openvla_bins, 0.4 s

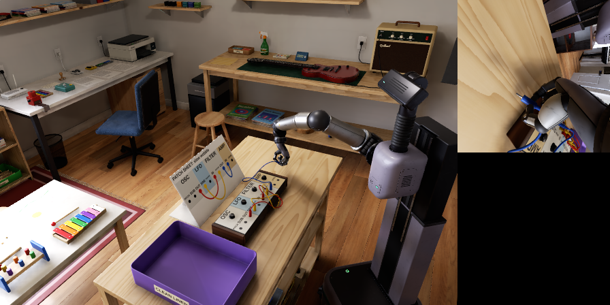R 253 62 1791, -45 81 37, 74 57 -35, 2, tips 15 27 90, 16 45 91, 6 38 52, -9 36 47. Base. Camera 1068, -4 -85 -52

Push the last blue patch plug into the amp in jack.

116 133 88 85 135 165 0 128 128 128 128 128 128 128 128 128 128 128 128 128 128 128
